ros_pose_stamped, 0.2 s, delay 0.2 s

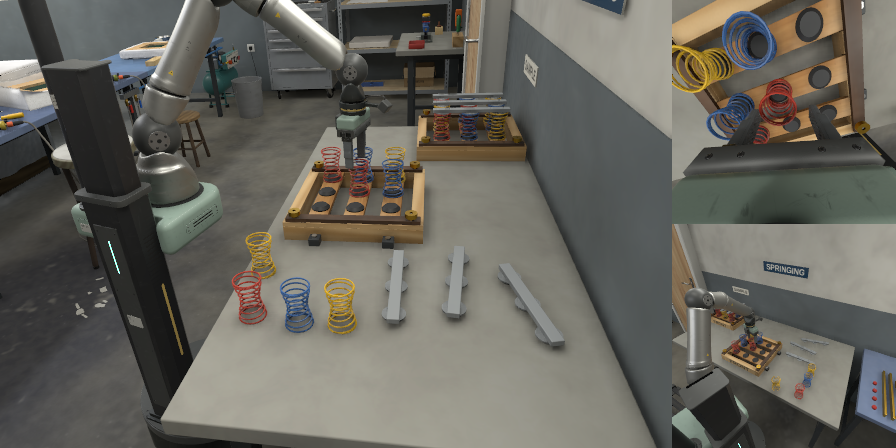R 269 -431 156, 0 0 -100, -100 0 0, 70. Base. Camera -841 -911 628, 79 39 -48, 41 -91 -6
pose: {position: {x: 0.2687, y: -0.4310, z: 0.1555}, orientation: {x: -0.707, y: 0.707, z: 0.002, w: 0.001}}
gripper: {position: 0.0703}
base: {forward: 0.0000, left: 0.0000, turn_left: 0.000}

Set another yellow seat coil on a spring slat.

pose: {position: {x: 0.1809, y: -0.4079, z: 0.1689}, orientation: {x: -0.707, y: 0.707, z: 0.002, w: 0.001}}
gripper: {position: 0.0733}
base: {forward: -0.0001, left: 0.0000, turn_left: 0.000}
